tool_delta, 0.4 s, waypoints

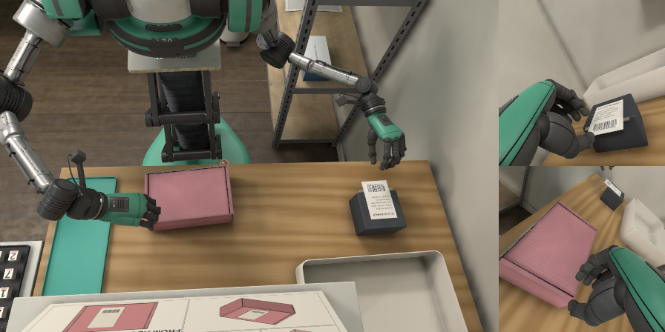R -234 788 241, 0 100 5, 99 -1 13, 31, tips 15 24 124, 21 70 125, 4 70 125, -13 70 122, -28 73 109. L 411 791 397, 6 75 -66, -34 63 70, 25, tips 14 -27 124, 21 -67 126, 4 -67 125, -13 -67 122, -28 -70 109. Base. Camera 1696, 5 90 43, 100 -5 0

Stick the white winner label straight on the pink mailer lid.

R500500500500500500501t500500500i500500500m500500501r500500500l500500500 L491503502502498496501t500500500i500500500m500500500r500500500l500500500 B500500500
